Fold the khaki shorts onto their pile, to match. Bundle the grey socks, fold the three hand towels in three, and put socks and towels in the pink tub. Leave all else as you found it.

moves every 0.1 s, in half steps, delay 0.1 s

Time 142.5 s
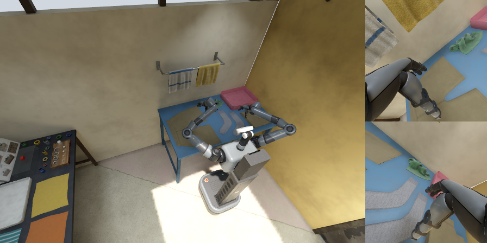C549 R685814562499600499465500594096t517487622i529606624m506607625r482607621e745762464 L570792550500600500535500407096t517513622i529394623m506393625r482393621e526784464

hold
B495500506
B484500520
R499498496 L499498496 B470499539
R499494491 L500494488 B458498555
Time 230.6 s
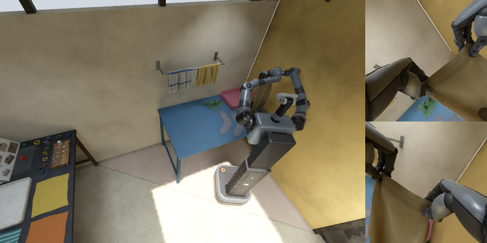C549 R754742624463593502458481589002t512537623i524552625m506558627r487547621e788738520 L721735610491599513520515403000t515459622i524447626m506447627r487452621e652711536

hold
hold
hold
Lm500517490
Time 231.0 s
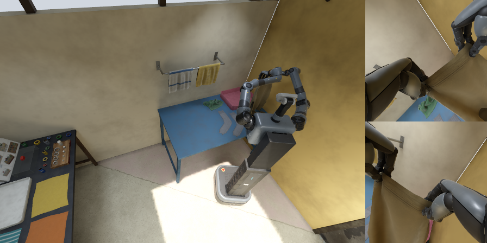C549 R754742624463593502458481589002t512537623i524552625m506558627r487547621e788738520 L721735610491599513520515403000t515459622i524447626m506447627r487452621e652711536

hold
hold
hold
hold
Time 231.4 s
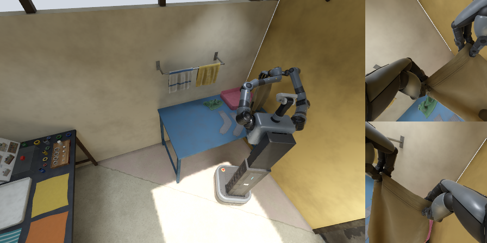C549 R754742624463593502458481589002t512537623i524552625m506558627r487547621e788738520 L721735610491599513520515403000t515459622i524447626m506447627r487452621e652711536

hold
hold
hold
hold
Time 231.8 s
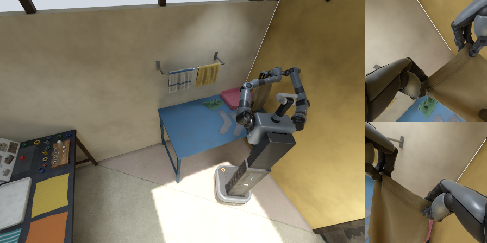C549 R754742624463593502458481589002t512537623i524552625m506558627r487547621e788738520 L721735610491599513520515403000t515459622i524447626m506447627r487452621e652711536

hold
hold
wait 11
R500500500 L496498501
R499502503501500497500 L492502503
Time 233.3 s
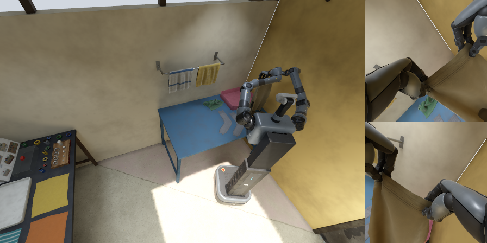C549 R754742624463593502458481589002t512537623i524552625m506558627r487547621e788738520 L721735610491599513520515403000t515459622i524447626m506447627r487452621e652711536

R498504504502500496500 L489506505501500497500
R496506505502500496500 L487510506501500494500
R494506506501500494500 L487510506
R494506506501500494500 L487510506502500496500
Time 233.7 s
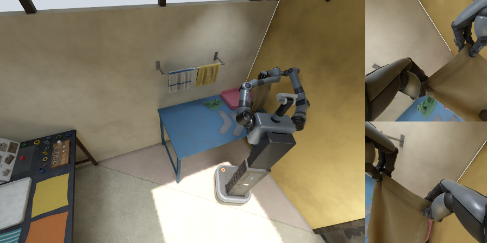C549 R753743625465594503457481588002t512537623i524552625m506558627r487547621e787738520 L720737611493599513520515403000t515459622i524447626m506447627r487452621e650712537

R496506505502500496500 L487510506502500496500
R496504505502500496500 L487510506502500496500
R494504506501500494500 L489510505502500496500e483500504
R494506506501500494500 L487510506501500494500
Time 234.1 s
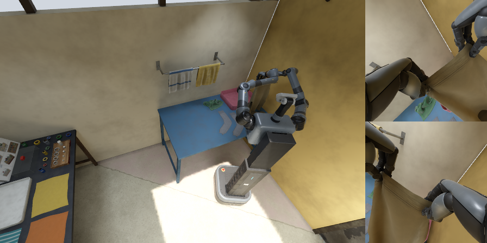C549 R752745626468595504456481588002t512537623i524552625m506558627r487547621e785738521 L718740613496599515520516403000t515458622i524447626m506447627r487452621e646713538

R495506508502500496500 L487508506
R495506508502502496500 L487510506501500497500
R497506507501502494500 L487512506502498496500
R496506505501500494500 L487510506502498496500
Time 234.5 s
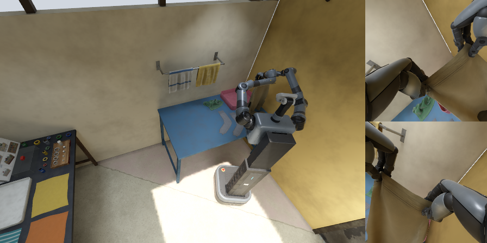C549 R750746628471596505456482588002t512537623i524552625m506558627r487547621e784738522 L716743615499599516521516403000t515458622i524447626m506447627r487452621e643714538

R498504504502500496500 L489508505501500497500
R499502503 L491506504501500497500
hold
hold
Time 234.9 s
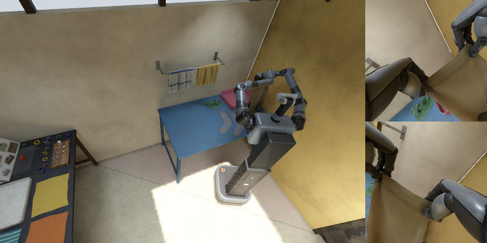C549 R749747630473596506456482588002t512537623i524552625m506558627r487547621e783738523 L715745616501599517522516404000t515458622i524447626m506447627r487452621e640716539

hold
hold
R503498498
hold
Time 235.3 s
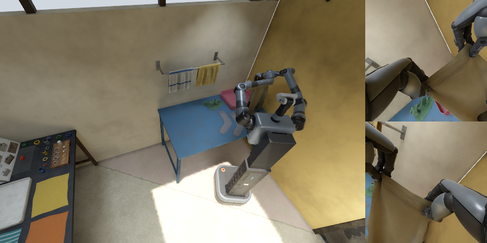C549 R749747630473596506456482588002t512537623i524552625m506558627r487547621e783738523 L715745616502599517522516404000t514458622i524447626m506447627r487452621e640716539

hold
hold
hold
hold
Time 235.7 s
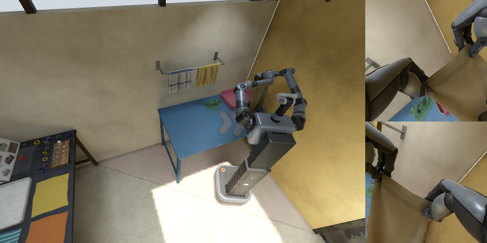C549 R749747630473596506456482588002t512537623i524552625m506558627r487547621e783738523 L715745616502599517522516404000t514458622i524447626m506446627r487452621e640716539

hold
hold
hold
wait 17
R508498490502500499500e517498489 L498498489
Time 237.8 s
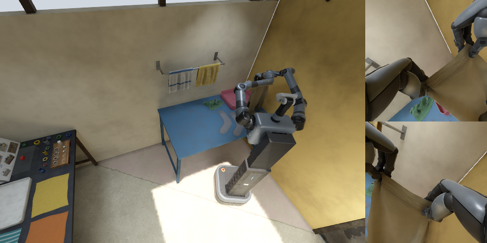C549 R748747630473596506456482588002t512537623i524552625m506558627r487547621e783738523 L715745616502599517522516404000t514458622i524448625m506446627r487452621e640716539

R512498478 L502498477503500501500
R518500465504500499500 L506500465
R521502455 L509502456504500502500
R522504453504502499500 L512504452504500502500e487492499
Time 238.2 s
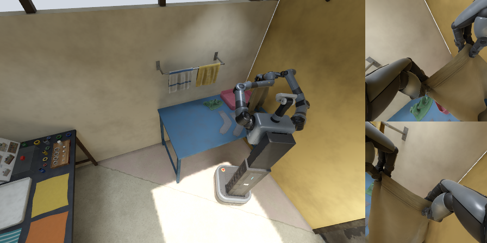C549 R750748625473596509455480587002t512537623i524552625m506558627r487547621e788740519 L717746611502598519522518404000t514458622i524448625m506446627r487452621e639716539

R520504454504502499500 L509506456506500501500e490492499
R518506455504500499500 L508506457
R515508457504500499500 L505510456503500501500i498527486
R515508457504500499500 L506510458504500502500
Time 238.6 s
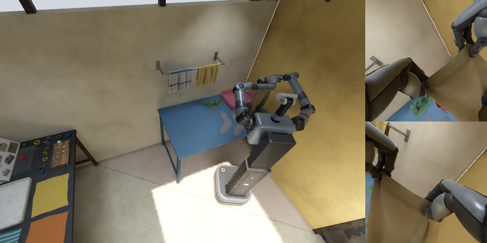C549 R753749615473596512456477587002t512537623i524552625m506558627r487547621e798744510 L720747602501597522521521405000t514458622i524448625m506446627r487452621e637716539

R516510459 L508510457504500502500
R518512457504500499500 L509512456504500502500
R516514459504500499500 L508516457504500502500
R516516459504498499500 L509518458506502501500e500498500
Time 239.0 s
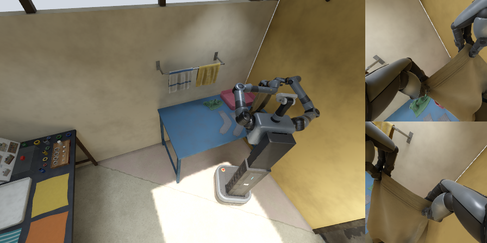C549 R756752607473595516456473586002t512537623i524552625m506558627r487547621e805747501 L722750593500597526521525405000t514458622i524448625m506446627r487452621e637716539

R514518460506498498500 L507520460506502501500
R514520460506500498500 L504520459504500502500
R514522460504500499500 L506524458504500502500
R517522460506498501500 L507524460505500504500
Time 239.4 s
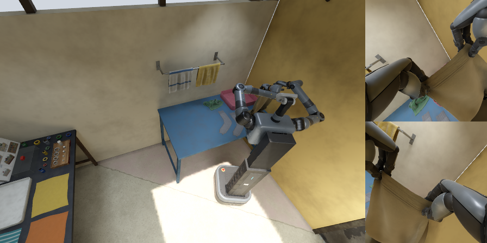C549 R759756598473594520456470584002t512537623i524552625m506558627r487547621e810748490 L725755585500596530520529406000t514458622i524448625m506446627r487452621e638717539

R515522461506498501500 L508524461505500504500
R515522461506500498500 L508524461504502502500
R515522461506500498500 L507524460504502502500
R513522461 L507524460504500502500
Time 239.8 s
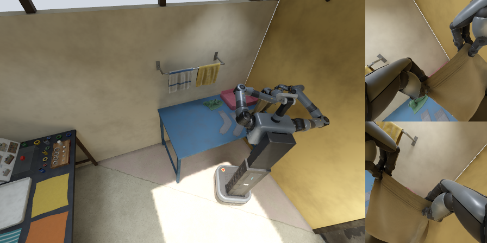C549 R761761590472593524456465583002t512537623i524552625m506558627r487547621e814749479 L728760577499594533519533407000t514458622i524448625m506446627r487452621e641719540

R512522464503498498500 L505524461504500502500e516504499
R514524462503498498500 L508526461504500502500e518500498
R514524462504500499500e508490450 L508524461504500502500e517490496
R514524462504500499500e506492451 L508526461504502502500e522478493
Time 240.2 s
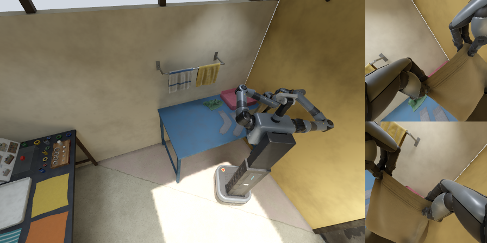C549 R764766582472592527455463581002t512537623i524552626m506558627r487547621e817748468 L730766569498593536518536408000t514458622i524448625m506446627r487452621e645721540

R514524462503498498500e503500453 L508526461504502502500e527476490
R512524464503498498500e499508455 L508526461504500502500e527470487
R513526465504500499500e498514456 L507526462504500502500e533474485
R513526465504500499500 L507526462e531474485
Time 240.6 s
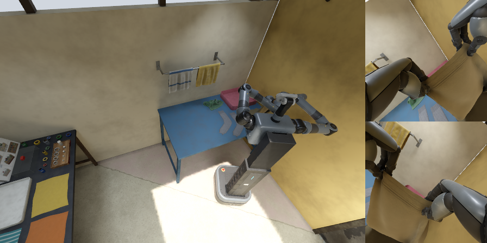C549 R767772575473591530455460580002t512537623i524552626m506558627r487547621e818748458 L733772561498592539517539410000t514458622i524448625m506446627r487452621e651716538

R511526466503498498500 L507528462502500503500e534474483
R510520472503498498500 L505522471504500502500e529480486
R509514480 L503516479e520486490
R505508490502500499500 L498510487e508492495
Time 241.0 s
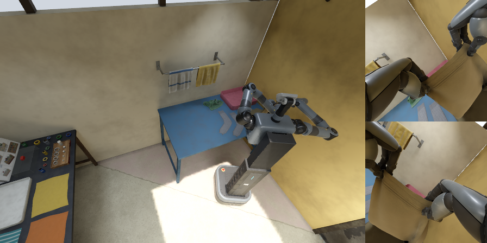C549 R769777568473591532454458579002t512537623i524552626m506558627r487547621e817753449 L735777555497591542517542411000t514458622i524448625m506446627r487452621e658711534

hold
hold
hold
hold
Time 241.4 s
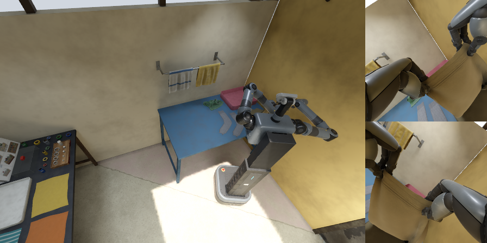C549 R769778568473591533455458579002t512537623i524553626m506558627r487547621e816754448 L735778554497591542517542411000t514458622i524448625m506446627r487452621e659710534

hold
hold
hold
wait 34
R498496494 L493498493
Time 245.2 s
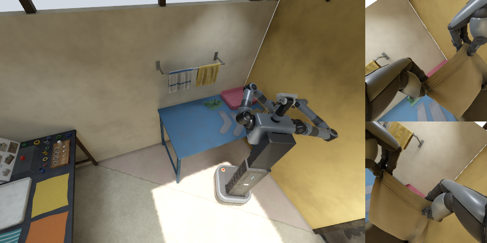C549 R769778567473591533454458579002t512537623i524553626m506558627r487547621e816754448 L735778554497591542517542411000t514458622i524448625m506446627r487452621e659710534

R496496486 L489496486
R490496478 L483496478
R487494473 L481494472500502500500e497478492
R488494470500502500500 L480494470e500462486
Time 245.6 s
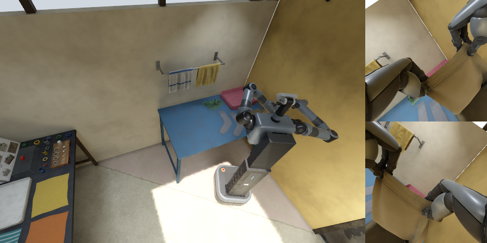C549 R767777564473591533455458579002t512537623i524553626m506558627r487547621e816755445 L733777551498591542517541411000t514458622i524448625m506446627r487452621e659710534

R488494470 L480494470499502503500e498472489
R488494470 L480494470e496482493
R486496471 L480494470e498476489
R486496471499502498500 L479496471500502500500e501466483
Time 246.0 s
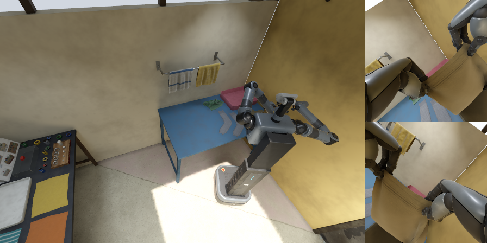C549 R764776558473590533456458579002t512537623i524553626m506558627r487547621e814756440 L730776545498591542515542410000t514458622i524448625m506446627r487452621e658704532

R489494472e493496471 L480496470e497472485
R495494474502502499500e502446470 L484496475
R492496481e508404476 L485496481499500503500
R492500491e506426494
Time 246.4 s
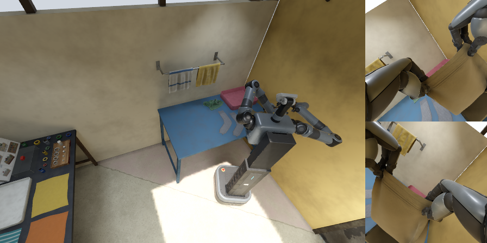C549 R762775552474590534457458580002t512537623i524553626m506558627r487547621e814753434 L728775540499591542515542410000t514458622i524448625m506446627r487452621e659699529

hold
R499500503498498501500
hold
hold
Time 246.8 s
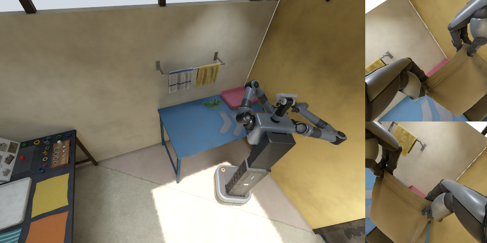C549 R761775552474590533456458580002t512537623i524553626m506558627r487547621e815743433 L727775540498591542515542410000t514458622i524448625m506446627r487452621e658699529

hold
hold
hold
L496500498
hold
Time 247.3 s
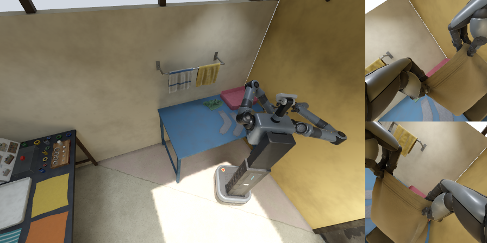C549 R761775552473591533456458580002t512537623i524553626m506558627r487547621e815743433 L727775539498591542515542410000t514458622i524448625m506446627r487452621e658699529

hold
hold
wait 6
R501494509 L496494505498500501500
R500486519497500499500 L496486517
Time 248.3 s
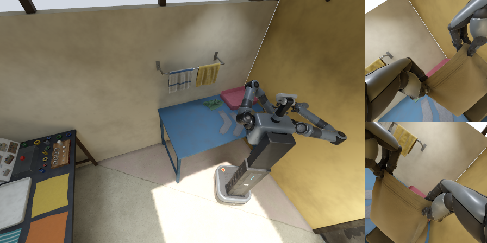C549 R761775552473590533456458580002t512537623i524553626m506558627r487547621e815743433 L727775539498591542515542410000t514458622i524448625m506446627r487452621e658699529

R501480531496500501500 L495480529496498501500
R500478540496500501500 L495476537494498502500
R498476544496498501500 L496472541494498502500
R500474543494498502500 L496470541496498501500e474486500
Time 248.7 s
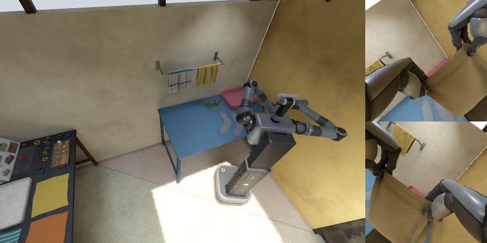C549 R761772558473591531456460581002t512537623i524553626m506558627r487547621e816738440 L727771545498592539515539409000t514458622i524448625m506446627r487452621e654698530

R500474543494500502500 L496470541496498501500e476486499
R498474542494500502500 L497472540496498501500
R498474542 L497470540496498501500
R500474540497500502500 L498472537494500502500
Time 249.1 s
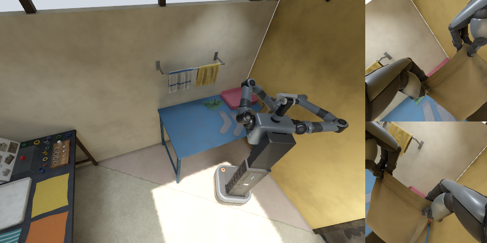C549 R761767567472592526456463582002t512537623i524553626m506558627r487547621e816726452 L727765554497593536517536408000t514458622i524448625m506446627r487452621e649696530

R500480533494498502500 L497476533496500501500
R499484524 L498484523
R497490514 L495490510500498500500
R499496503 L497494502
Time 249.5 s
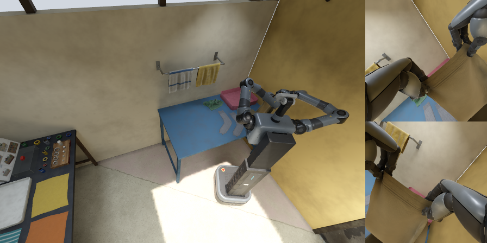C549 R761762575471593523456465583002t512537623i524552626m506558627r487547621e811711460 L727760561497594533517533407000t514458622i524448625m506446627r487452621e646696530

hold
hold
hold
hold
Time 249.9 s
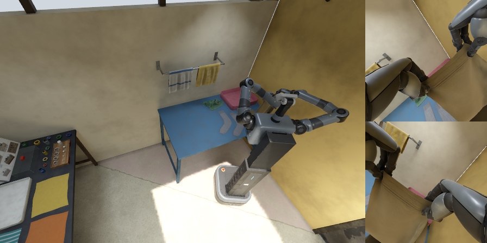C549 R761762575471593523456465583002t512537623i524552626m506558627r487547621e811709461 L727760562497594533518533407000t514458622i524448625m506446627r487452621e646696530

R497500499 L494500499
Re506512498
R498502497
R501502497
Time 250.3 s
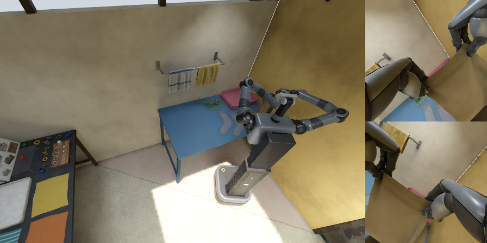C549 R761761575471593523456465583002t512537623i524552626m506558627r487547621e811710461 L726760562497594533518533407000t514458622i524448625m506446627r487452621e646696530

hold
Re504510499
hold
R499502498
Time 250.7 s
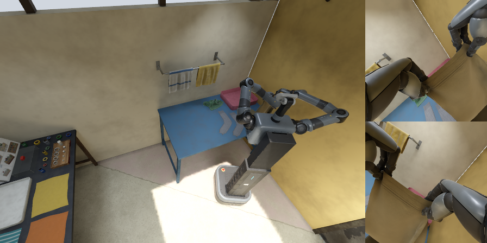C549 R761762575471593523456465583002t512537623i524552625m506558627r487547621e812711461 L727760562496594533518533407000t514458622i524448625m506446627r487452621e646696530

hold
hold
hold
hold
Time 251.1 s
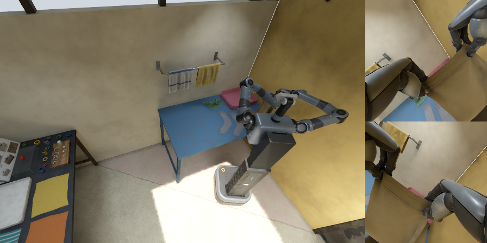C549 R761762575471593523456465583002t512537623i524552626m506558627r487547621e812712461 L727760562497594533518533407000t514458622i524448625m506446627r487452621e646696530

hold
hold
hold
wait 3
R501506490 L501504490
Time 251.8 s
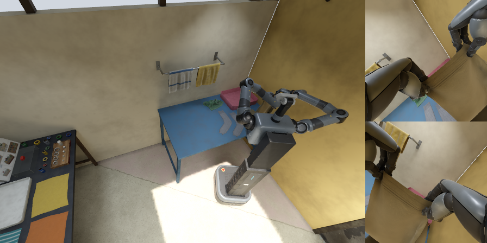C549 R761762575471593523456465583002t512537623i524552626m506558627r487547621e812712461 L727760562497594533518533407000t514458622i524448625m506446627r487452621e646696530

R504512483 L504510483
R510518475 L507518474
R511524466 L510524467
R513528465 L510526465
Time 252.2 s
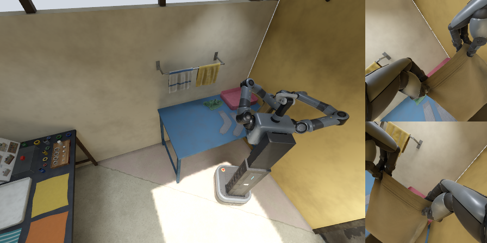C549 R762765572471593524456465583002t512537623i524552626m506558627r487547621e813714458 L728763558497594533518533407000t514458622i524448625m506446627r487452621e648697530

R513528465 L509524466
R509522473 L508520471
R504516481 L503514479
L498508489498500501500
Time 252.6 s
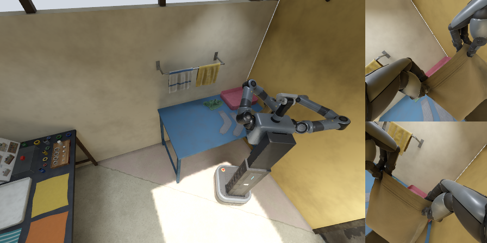C549 R765770565471593524456465583002t512537623i524552626m506558627r487547621e815720451 L730768552497594533518533408000t514458622i524448625m506446627r487452621e653699531

R499502496
hold
hold
hold
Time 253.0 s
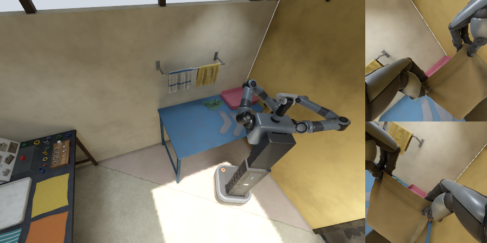C549 R765770565471593523456465583002t512537623i524552626m506558627r487547621e815721450 L730769551496594533518533407000t514458622i524448625m506446627r487452621e653699531

R501500497e505520497
Re508534497
R502500499e508536497
Re508542497
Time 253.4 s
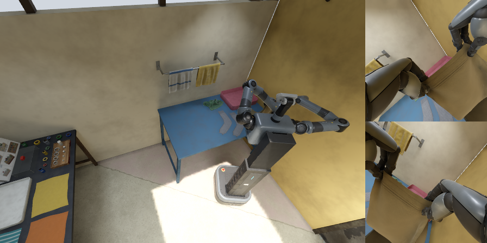C549 R765771565471593523456465583002t512537623i524552626m506558627r487547621e816725450 L730769551496594533518533407000t514458622i524448625m506446627r487452621e653699531

R502500499e508552497
Re506558498
R502500499e503570501 Le499494496
R502498499500500500500e501582504
